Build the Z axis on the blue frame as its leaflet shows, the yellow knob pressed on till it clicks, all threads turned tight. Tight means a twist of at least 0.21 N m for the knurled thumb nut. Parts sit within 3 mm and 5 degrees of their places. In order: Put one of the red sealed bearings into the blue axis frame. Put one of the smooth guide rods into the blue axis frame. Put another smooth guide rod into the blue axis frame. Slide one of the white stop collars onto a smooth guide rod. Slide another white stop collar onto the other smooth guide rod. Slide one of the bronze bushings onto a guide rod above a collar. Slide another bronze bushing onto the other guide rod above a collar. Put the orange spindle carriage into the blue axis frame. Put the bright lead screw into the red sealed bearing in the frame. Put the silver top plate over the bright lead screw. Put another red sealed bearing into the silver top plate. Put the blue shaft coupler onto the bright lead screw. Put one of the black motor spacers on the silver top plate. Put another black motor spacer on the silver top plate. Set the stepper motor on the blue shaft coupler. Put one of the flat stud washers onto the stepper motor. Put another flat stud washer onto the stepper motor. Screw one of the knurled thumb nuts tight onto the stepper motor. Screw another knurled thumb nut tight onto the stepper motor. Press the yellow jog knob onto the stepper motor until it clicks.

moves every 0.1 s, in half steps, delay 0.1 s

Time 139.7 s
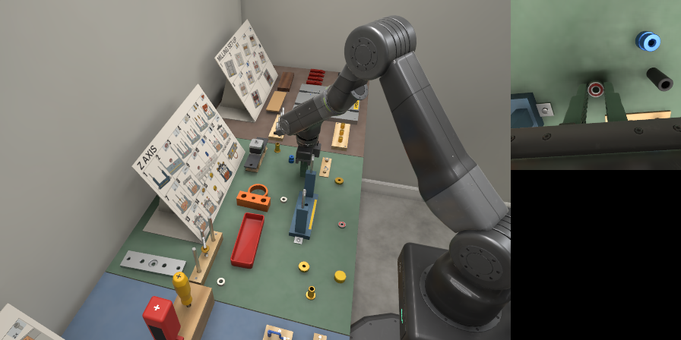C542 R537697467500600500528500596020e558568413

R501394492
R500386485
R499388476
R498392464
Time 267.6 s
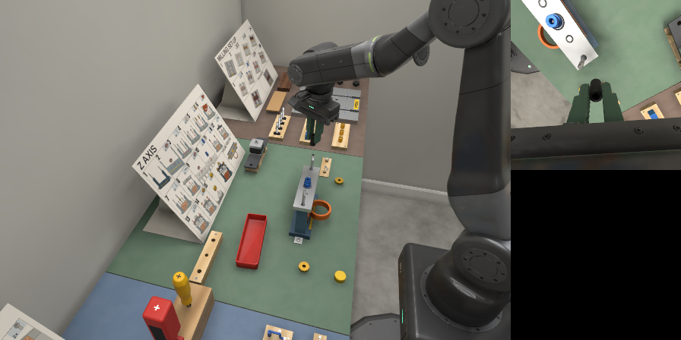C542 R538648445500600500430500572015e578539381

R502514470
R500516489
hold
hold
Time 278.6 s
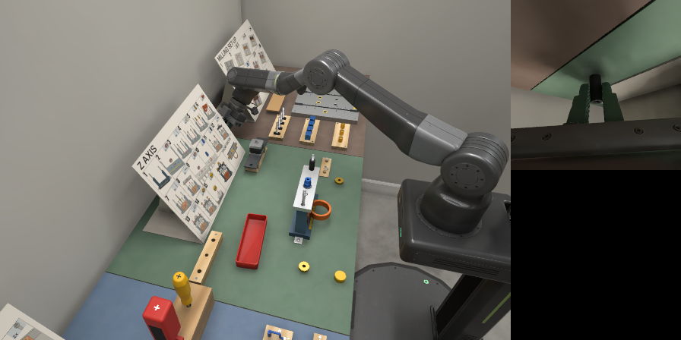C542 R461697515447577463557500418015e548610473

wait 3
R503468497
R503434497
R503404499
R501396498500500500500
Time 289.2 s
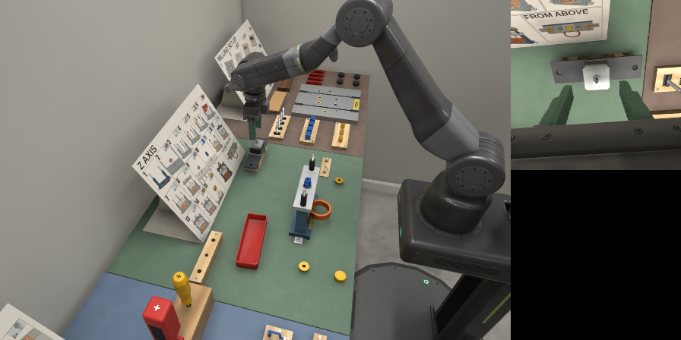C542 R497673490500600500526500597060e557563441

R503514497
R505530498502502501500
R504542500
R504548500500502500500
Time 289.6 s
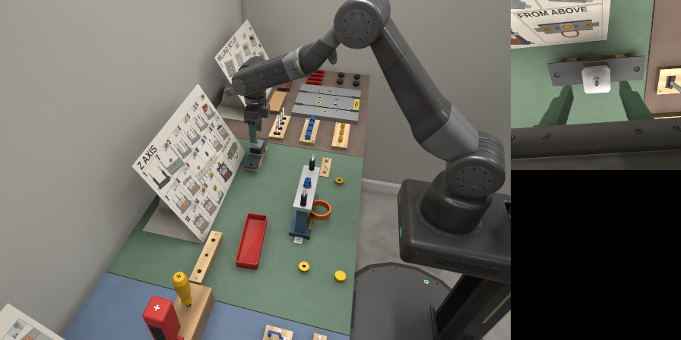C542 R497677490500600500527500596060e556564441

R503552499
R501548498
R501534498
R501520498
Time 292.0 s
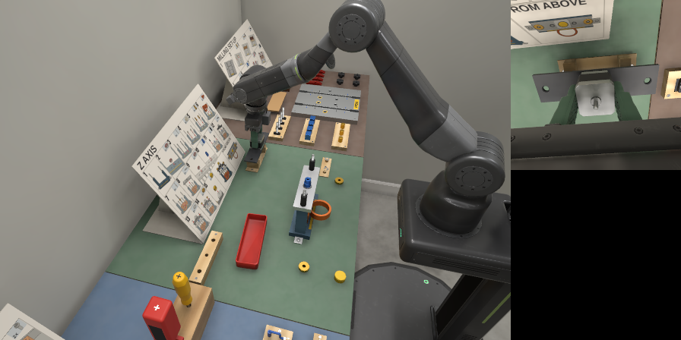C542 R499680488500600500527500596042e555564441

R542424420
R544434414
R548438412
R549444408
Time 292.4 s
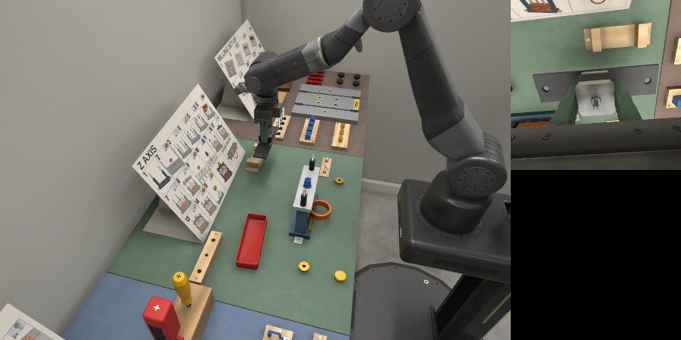C542 R507664472500600500527500596042e568550429

R550448406
R553452405
R553454403
R552458400
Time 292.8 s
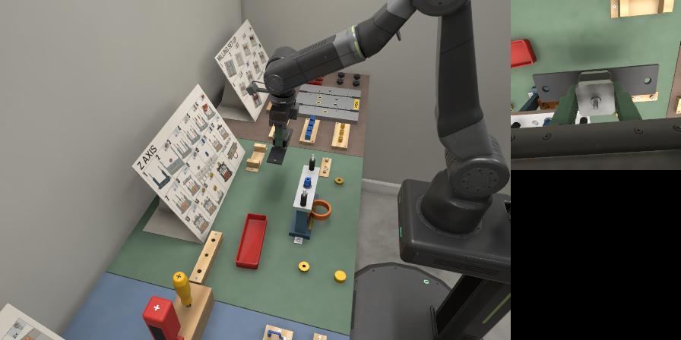C542 R517653453500600500527500596042e583539418

R552464400
R553472403
R550482410
R536502435
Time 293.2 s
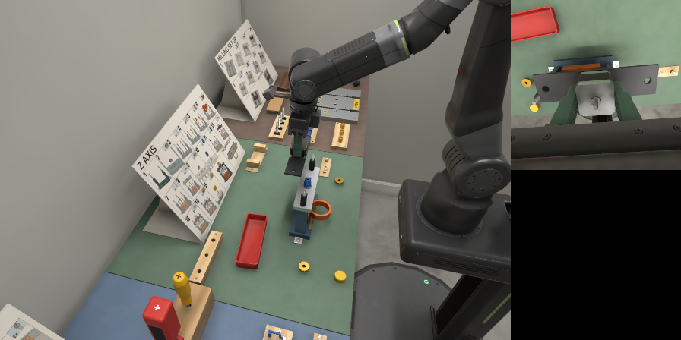C542 R528646432500600500527500596042e599532408

R521520461
R507518483
hold
hold
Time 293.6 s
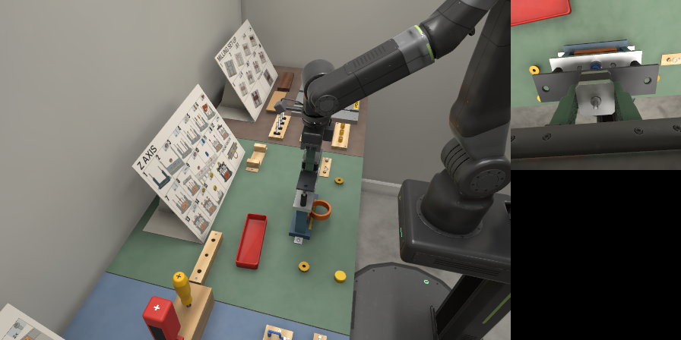C542 R533649422500600500527500596042e603531405

R502496501
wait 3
R501498503
hold
hold
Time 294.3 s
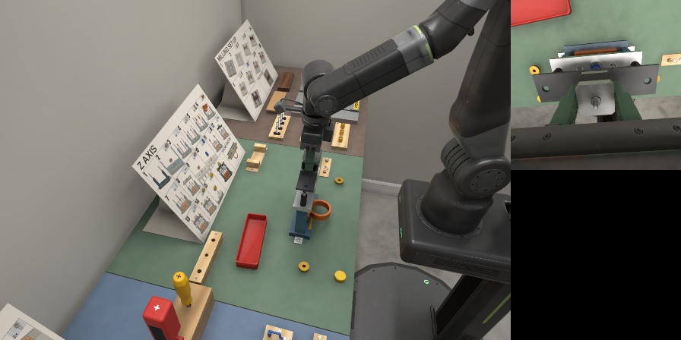C542 R533649422500600500527500596042e602531405

R503496499
hold
R502498501
R502504501
R502508501
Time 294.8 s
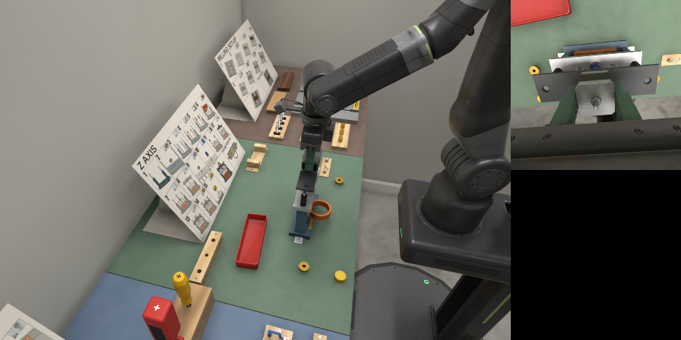C542 R533649422500600500527500596042e602531405

R502512501
R502512501
R503510499
R503504499
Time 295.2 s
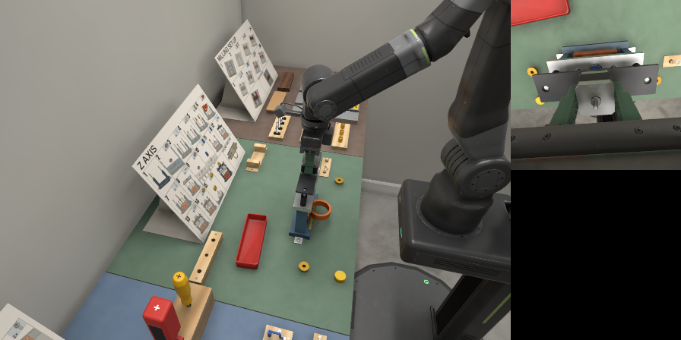C542 R533652423500600500527500596042e600532406

hold
hold
R503500499
R503504499
R502508501
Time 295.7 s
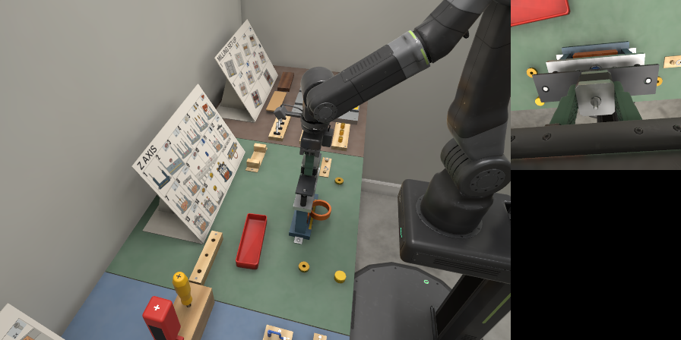C542 R533653422500600500527500596042e600532405

R502512501
R503510499
R503508499
hold
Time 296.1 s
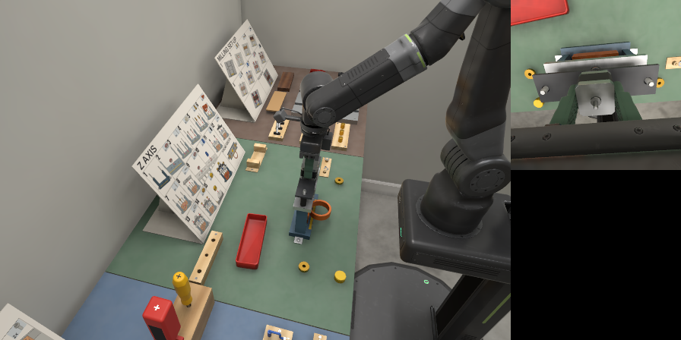C542 R533656422500600500527500596042e598533406

hold
R503500499500500500510
R503500499500500500508
hold
R502500501
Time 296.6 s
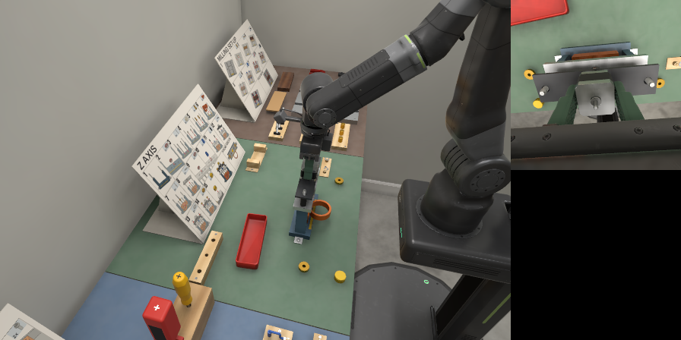C542 R533656422500600500527500596052e597533405

hold
hold
hold
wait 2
R502468501500498500500
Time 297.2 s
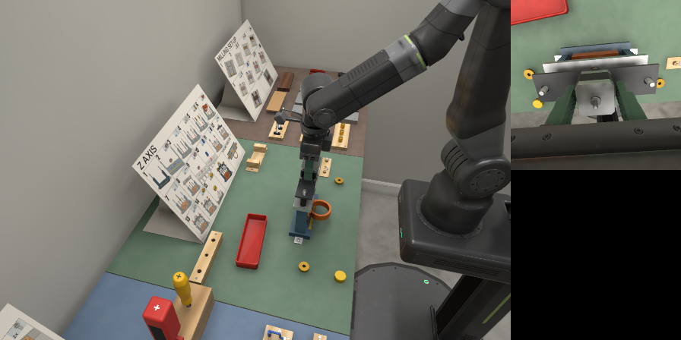C542 R533656422500600500527500596050e597533405

R503438503500496500500
R512430518500488500500
R521444539500478500500
R532470568500466500500
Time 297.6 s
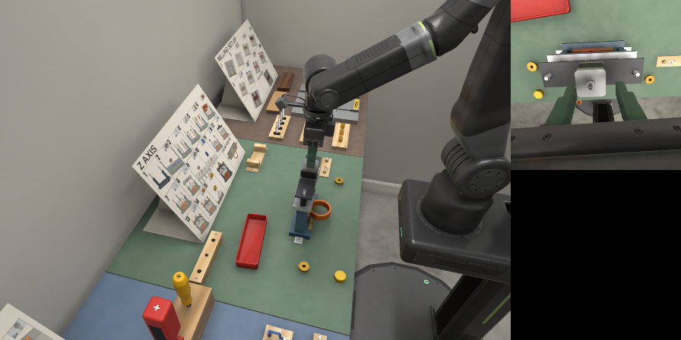C542 R535645425500600500521500598050e605531406

R542498591500456500500
R548524598500448500500
R546542597502444501500
R544556592503442499500
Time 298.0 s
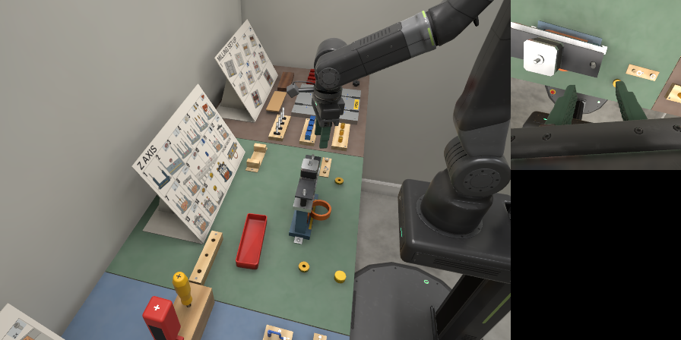C542 R543646444499600499488501599050e609530409

R542566587503440499500
R539576579503438499500
R535584571502438501500
R530592562502440501500
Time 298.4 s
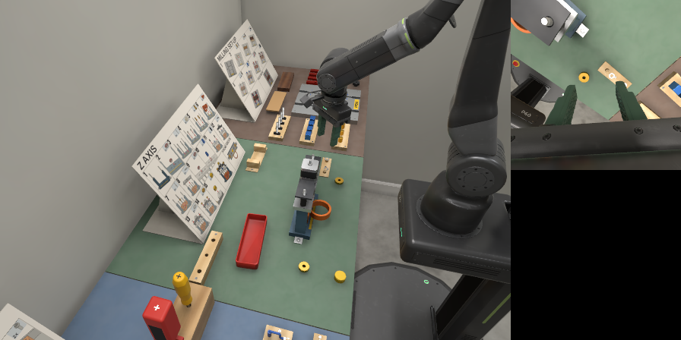C542 R552660461500600500446500584050e600533418

R527598555503442499500
R520604541503448499500
R514604530502454501500
R510590517502464501500
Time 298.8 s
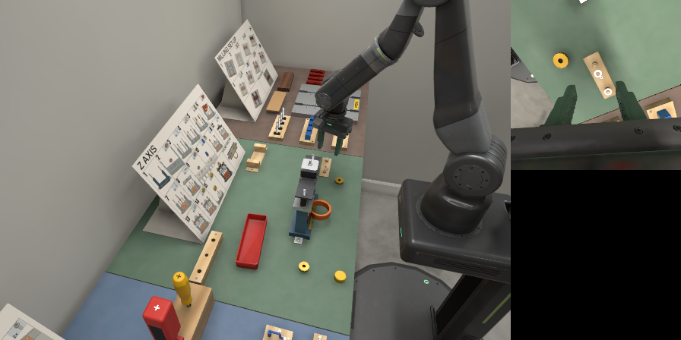C542 R557681472500600500418500557050e585541433

R506570507502476501500
R504538500500488500500
R503512499
hold
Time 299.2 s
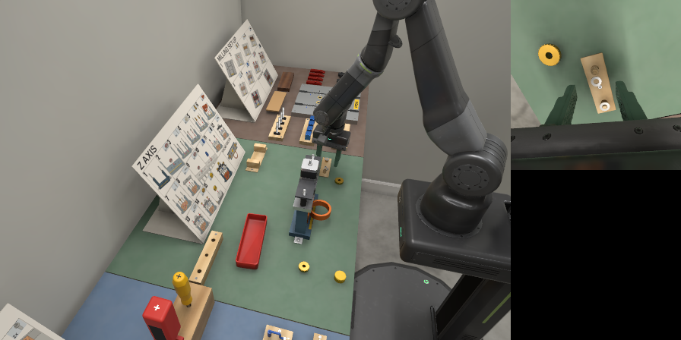C542 R557694474500600499410500543050e575550442

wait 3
R502498496
hold
R501498498
hold
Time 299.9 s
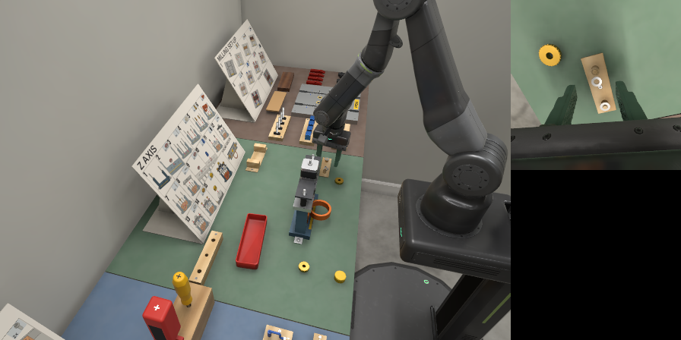C542 R557694474500600500410500543050e575550442

hold
R501516498502500501476
R500534500
R500534500500500500500
R500522500
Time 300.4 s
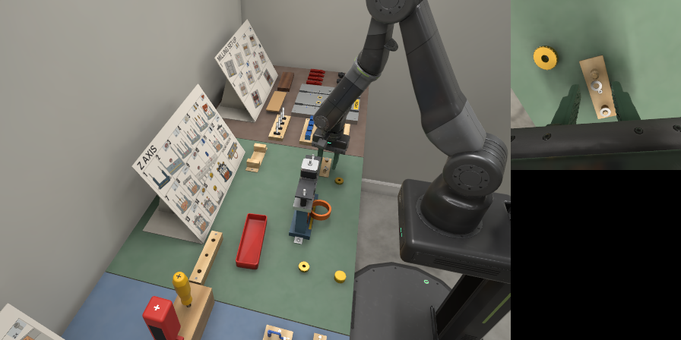C542 R557698474500600500410500543029e572552443

R503514499
R503508499
hold
hold
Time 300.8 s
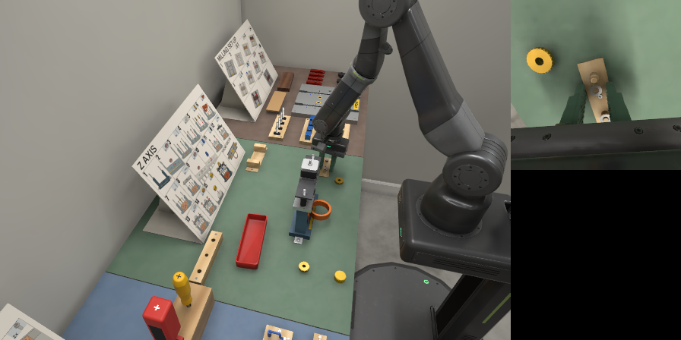C542 R557701474500600500410500543026e569555446

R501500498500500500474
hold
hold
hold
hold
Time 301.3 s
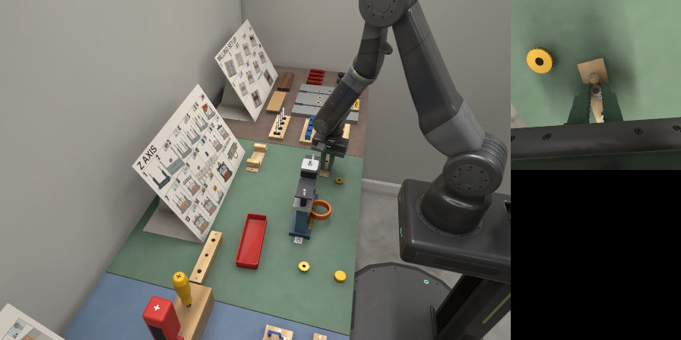C542 R557701474500600500410500543014e569555446

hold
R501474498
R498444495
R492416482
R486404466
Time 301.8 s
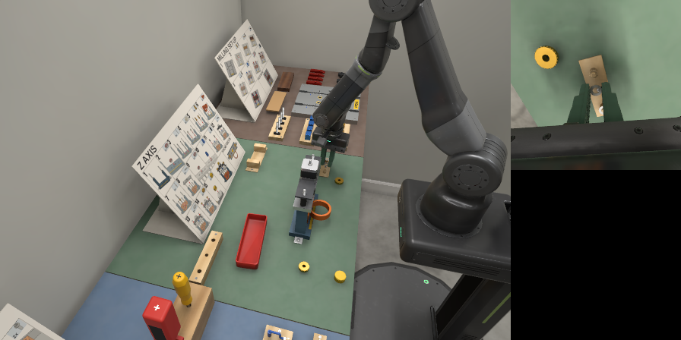C542 R557693473500600500410500543014e573551443

R476400453
R470404446
R468410441500500500500
R466414436
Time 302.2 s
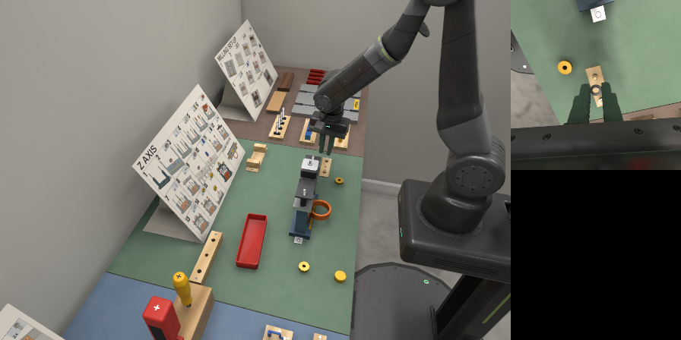C542 R551673463500600501410500543014e587539427

R463418433500500500500
R460422429
R459434427
R462450430
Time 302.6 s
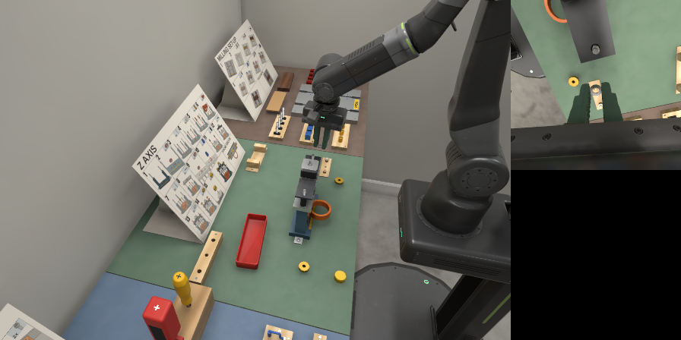C542 R543656449500600501410499543014e599533415

R471482451
R483512473
R493518491
R499506497500500500500
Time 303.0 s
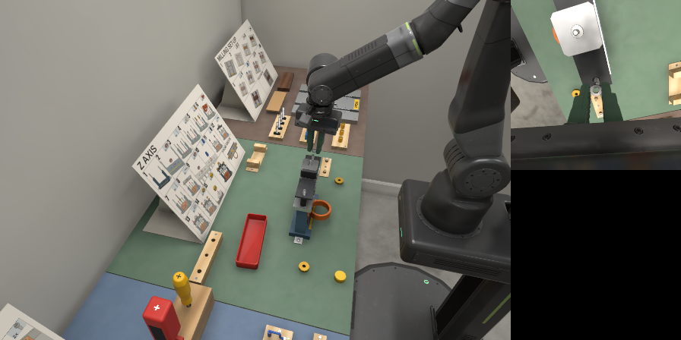C542 R538653440500600501410500543014e600532411

hold
hold
R500500500
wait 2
R500500500
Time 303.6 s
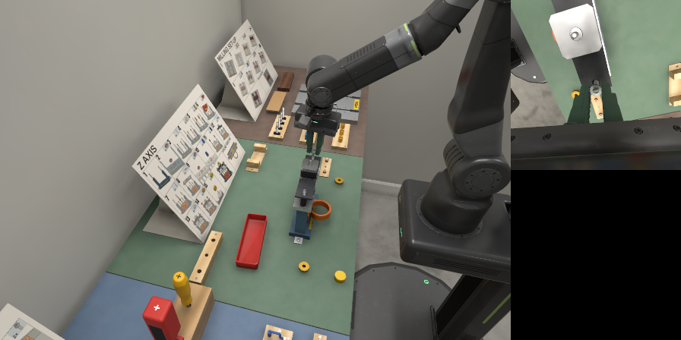C542 R538654440500600501410500543014e600532411

hold
R502500501
R502500501
hold
R500502500
R502508501
R502514501
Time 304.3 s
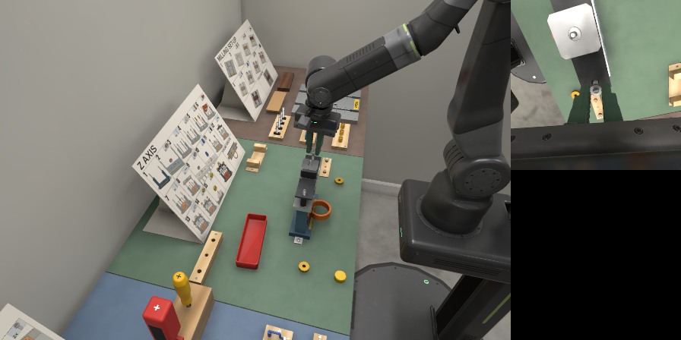C542 R538654440500600501410500543014e599532411

R502520501
R500520500
R503516499
R503512499
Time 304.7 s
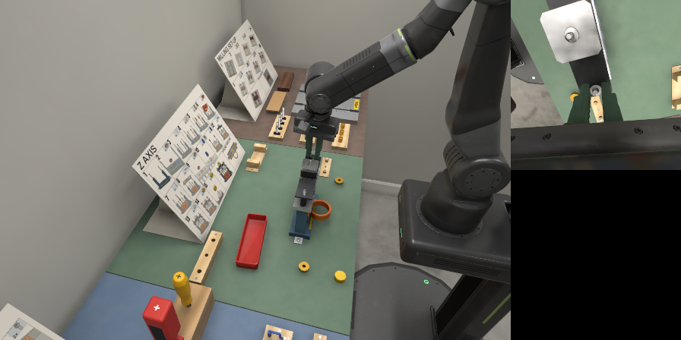C542 R538658440500600501410500543014e596533411

R500508500
R500504500
hold
hold
R502502501500500500510
